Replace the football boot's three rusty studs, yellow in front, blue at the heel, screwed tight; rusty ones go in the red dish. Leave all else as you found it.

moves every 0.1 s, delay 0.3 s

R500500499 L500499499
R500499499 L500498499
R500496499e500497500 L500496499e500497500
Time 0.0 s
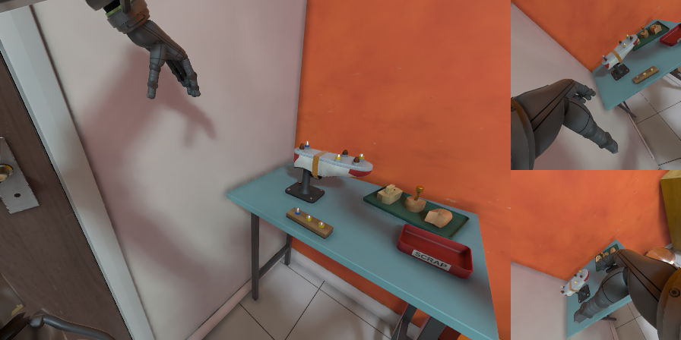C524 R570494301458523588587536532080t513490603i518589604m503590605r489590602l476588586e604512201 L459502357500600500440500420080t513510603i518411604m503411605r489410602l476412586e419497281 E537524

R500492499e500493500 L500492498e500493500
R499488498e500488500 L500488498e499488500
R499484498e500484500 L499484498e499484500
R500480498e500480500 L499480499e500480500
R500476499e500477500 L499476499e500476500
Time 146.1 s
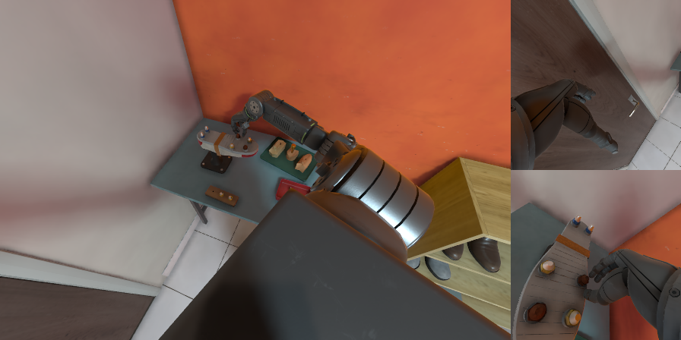C554 R484641402500600500422500562020t513522605i520556606m506555605r492534555l482533550e553595335 L368492203500600500576500435080t513510603i518411604m503411605r489410602l476412586e442486158 E450554

R481499486i500497499
R486499502
R500499520
R514499530
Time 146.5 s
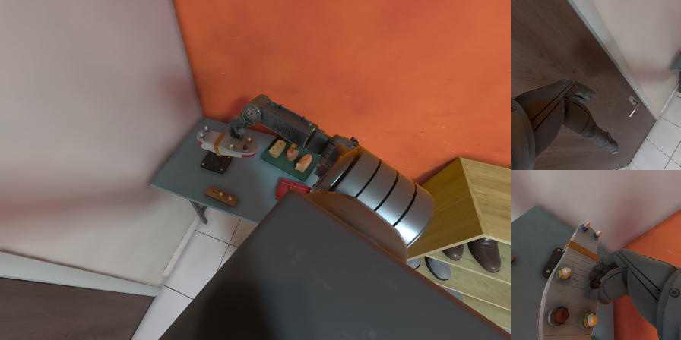C554 R480641395500600500422500562020t512524605i520556605m505557606r492534555l482533550e555596332 L368492203500600500576500435080t513510603i518411604m503411605r489410602l476412586e442486158 E450554

R524499523
R526499510
R513500494t496505499
R498500481
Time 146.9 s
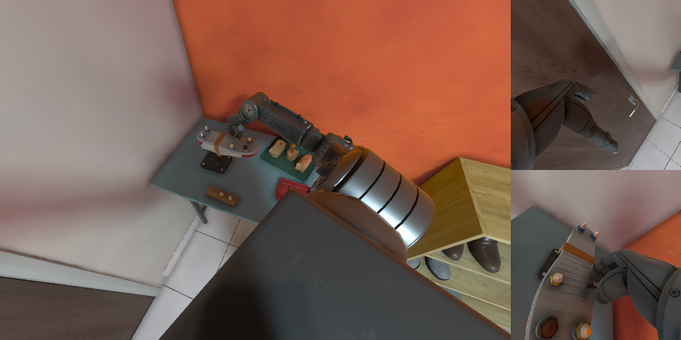C554 R480641400500600499421500562023t517519605i520555605m506555605r492534555l482533550e551597335 L368492203500600500576500435080t513510603i518411604m503411605r489410602l476412586e442486158 E450554

R486499474t500501500
R480499473i500499500
R481499486
R486499502t500499500
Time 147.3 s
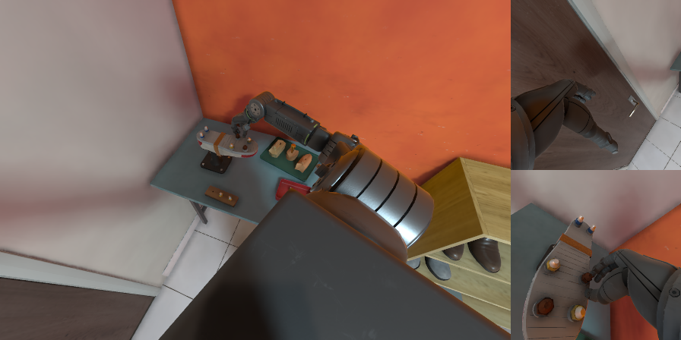C554 R483641399500600500422500562020t512524605i520557606m506555605r492534555l482533550e555595333 L368492203500600500576500435080t513510603i518411604m503411605r489410602l476412586e441486158 E450554

R500499520
R513499530
R518499524
R516499513t496502499
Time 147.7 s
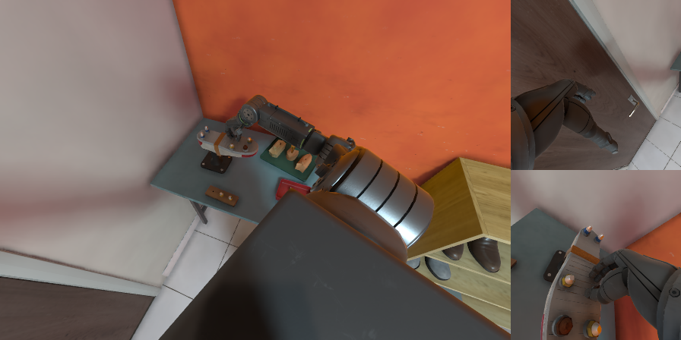C554 R477641396500600500422500562019t512524605i520555605m506555605r492534555l482533550e553597333 L368492203500600500576500435080t513510603i518411604m503411605r489410602l476412586e442486158 E450554

R510500504t495506499
Rt499503499
Rt500501500
hold
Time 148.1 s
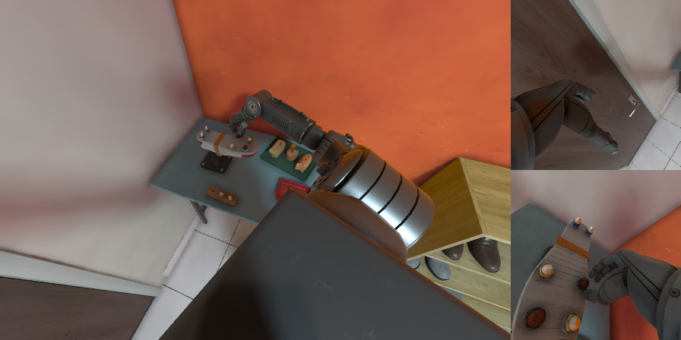C554 R482641402500600500421500562020t513522605i520555605m506555605r492534555l482533550e551595335 L368492203500600500576500435080t513510603i518411604m503411605r489410602l476412586e442486158 E450554

hold
hold
hold
R506499498
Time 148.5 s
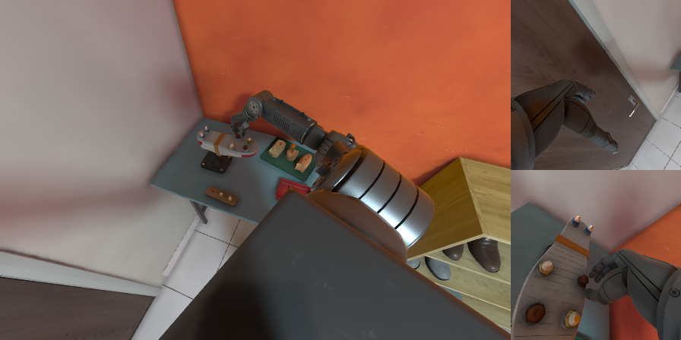C554 R483641402500600500421500562019t512524604i520555605m506555605r492534555l482533550e553595335 L368492203500600500576500435080t513510603i518411604m503411605r489410602l476412586e442486158 E450554

R510498495
R505498487
R495499480
R485499474
R479500474
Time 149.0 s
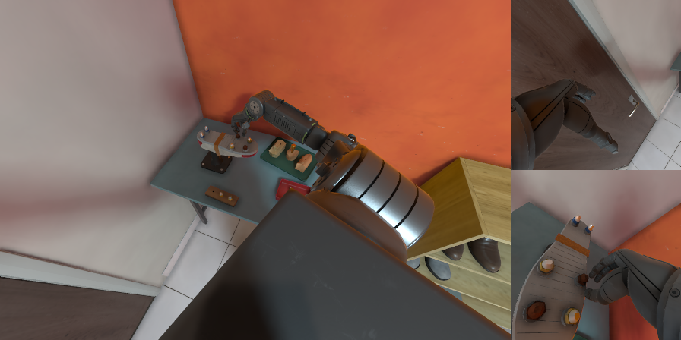C554 R484640402500600500421500562019t512524604i520555605m506555605r492534555l482533550e554595334 L368492203500600500576500435080t513510603i518411604m503411605r489410602l476412586e442486158 E450554

R480499485i500496499
R484499501
R499499520
R513499530
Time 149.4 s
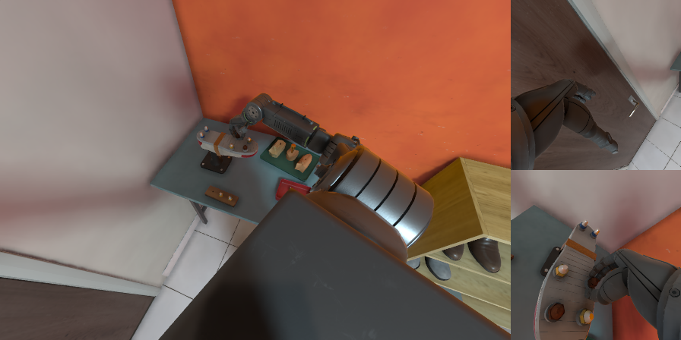C554 R481640396500600500422500562021t512524604i520556606m505558606r492534555l482533550e555596332 L368492203500600500576500435080t513510603i518411604m503411605r489410602l476412586e442486157 E450554

R524500523i500501500
R526499509
R514500493t495505499
R499499481t499502500
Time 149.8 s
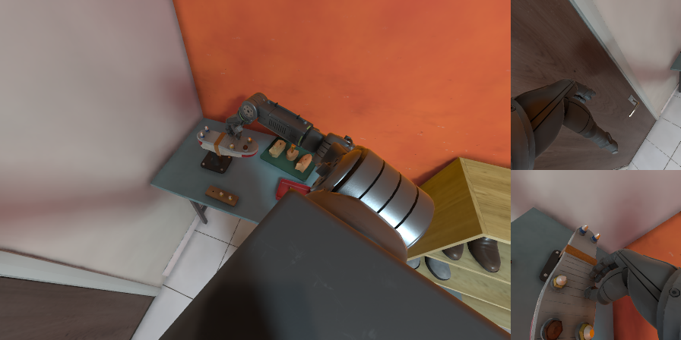C554 R479640399500600500421500562021t516522605i520555605m506555605r492534555l482533550e551596335 L368492203500600500576500435080t513510603i518411604m503411605r489410602l476412586e442486158 E450554

R486499474
R480499473t501500500i500498500
R480499486i500496500
R485499502
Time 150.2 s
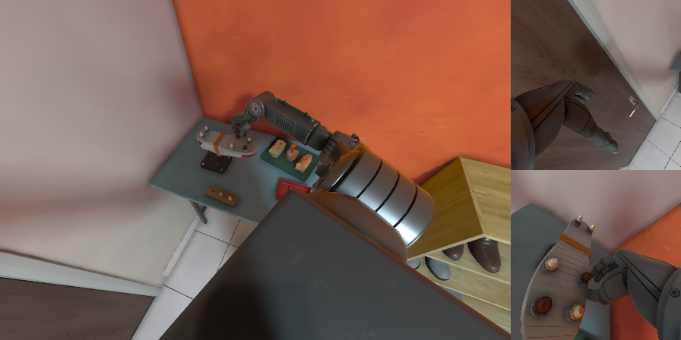C554 R484640399500600500422500562020t512523605i520557605m506555605r492534555l482533550e555595333 L368492203500600500576500435080t513510603i518411604m503411605r489410602l476412586e441486158 E450554

R499499521
R514499530
R524500522
R527499509i500501500
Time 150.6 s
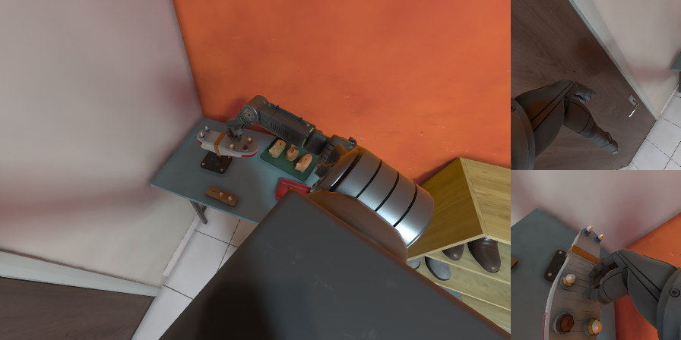C554 R478640395500600500422500562019t513524605i520555606m506555605r492534555l482533550e554597333 L368492203500600500576500435080t513510603i518411604m503411605r489410602l476412586e442486158 E450554

R514500493t494505499
R499499481
R486499474t499501500
R480499473i500498499
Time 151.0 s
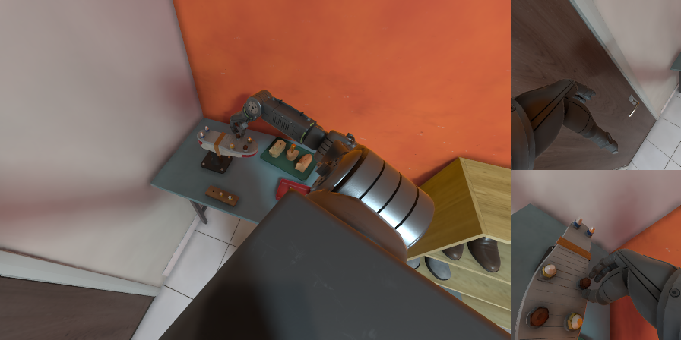C554 R483640402500600500421500562020t514522605i520555606m506555605r492534555l482533550e553595335 L368492203500600500576500435080t513510603i518411604m503411605r489410602l476412586e442486158 E450554

R480499486t501500500i500496499
R484499501
R499499521
R514499530
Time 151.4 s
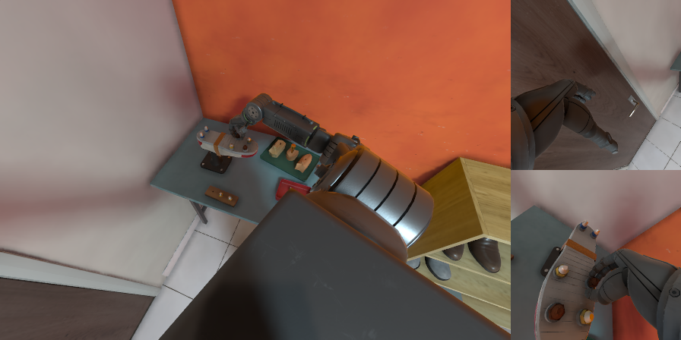C554 R481640395500600500422500562021t512524605i520557606m505558606r492534555l482533550e556596333 L368492203500600500576500435080t513510603i518411604m503411605r489410602l476412586e442486158 E450554

R524500523
R527499509t496501500
R514500493t493505499
R499499481t498502500
